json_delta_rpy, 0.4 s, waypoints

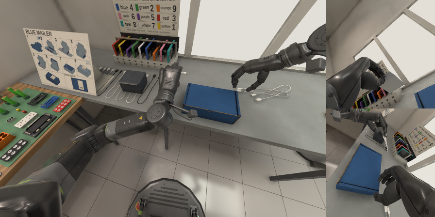R 580 -262 124, 0 0 -100, 43 90 0, 36, tips 15 22 124, 21 72 125, 4 72 125, -13 73 122, -27 75 109. L 595 13 164, 91 -12 -39, -39 5 -92, 0, tips 15 -43 124, 24 -54 125, 7 -53 126, -10 -43 56, -22 -41 51. Base. Head 8 40. Camera 191 10 447, 59 11 -80, 14 -99 -3

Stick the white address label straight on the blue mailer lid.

{"right": {"position": {"x": -0.1, "y": 0.3, "z": 0.1}, "thumb": {"thumb_x": 0.2, "thumb_y": 0.1, "thumb_z": 0.0}, "index": {"index_x": 0.0, "index_y": 0.1, "index_z": 0.0}, "middle": {"middle_x": 0.2, "middle_y": -0.5, "middle_z": 0.0}, "ring": {"ring_x": 0.0, "ring_y": -0.1, "ring_z": 0.0}, "little": {"little_x": 0.3, "little_y": 0.3, "little_z": 0.1}}, "left": {"position": {"x": -35.2, "y": -97.7, "z": -1.3}, "rotation": {"roll": -0.3, "pitch": -2.6, "yaw": -1.2}, "thumb": {"thumb_x": 0.7, "thumb_y": -8.6, "thumb_z": -3.5}, "index": {"index_x": -1.2, "index_y": 5.5, "index_z": -2.2}, "middle": {"middle_x": -0.6, "middle_y": 6.7, "middle_z": -3.5}, "ring": {"ring_x": -0.1, "ring_y": -0.3, "ring_z": -0.2}, "little": {"little_x": 0.4, "little_y": 0.0, "little_z": 0.0}}}
